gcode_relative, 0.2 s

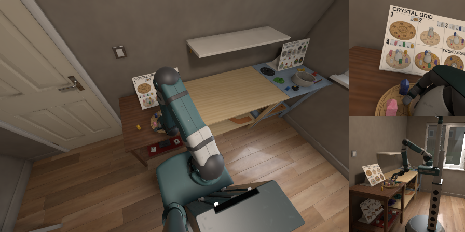R 482 128 864, 25 45 -85, 94 -32 10, 20, tips 15 23 125, 15 71 125, 7 43 74. Base. Head -19 56. Camera 7 150 1661, 53 -18 -83, -32 -95 0

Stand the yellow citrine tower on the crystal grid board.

G91 G1 X12.0 Y25.8 Z0.2 A-4.0 B1.6 C5.8 S20.1
